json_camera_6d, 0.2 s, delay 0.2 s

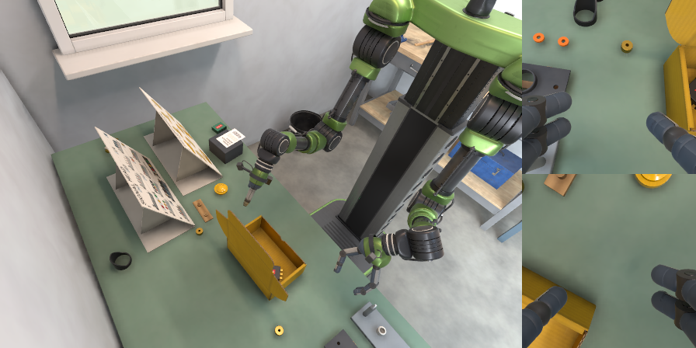R -41 74 1099, -30 58 76, 30 -70 65, 67, tips 0 -43 145, 12 42 147, -12 42 147. L 256 306 867, -56 78 29, -63 -63 46, 60, tips 0 39 145, 12 -38 146, -12 -38 146. Base. Camera 1829, 8 -64 -76
{"right": {"position": [-0.041, 0.074, 1.099], "rotation": [-0.908, -0.418, -0.035, 0.296, -0.698, 0.652], "gripper": 0.067, "thumb": [0.000, -0.043, 0.145], "index": [0.012, 0.042, 0.147], "middle": [-0.012, 0.042, 0.147]}, "left": {"position": [0.256, 0.306, 0.867], "rotation": [-0.538, -0.069, -0.840, -0.631, -0.628, 0.455], "gripper": 0.060, "thumb": [0.000, 0.039, 0.145], "index": [0.012, -0.038, 0.146], "middle": [-0.012, -0.038, 0.146]}, "base": [0.000, 0.000, 0.000]}

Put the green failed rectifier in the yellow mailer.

{"right": {"position": [-0.088, -0.037, 1.186], "rotation": [-0.889, -0.455, 0.051, 0.380, -0.672, 0.636], "gripper": 0.068, "thumb": [0.000, -0.043, 0.145], "index": [0.012, 0.042, 0.147], "middle": [-0.012, 0.042, 0.147]}, "left": {"position": [0.256, 0.306, 0.867], "rotation": [-0.538, -0.069, -0.840, -0.632, -0.627, 0.456], "gripper": 0.060, "thumb": [0.000, 0.039, 0.145], "index": [0.012, -0.038, 0.146], "middle": [-0.012, -0.038, 0.146]}, "base": [0.000, 0.000, 0.000]}
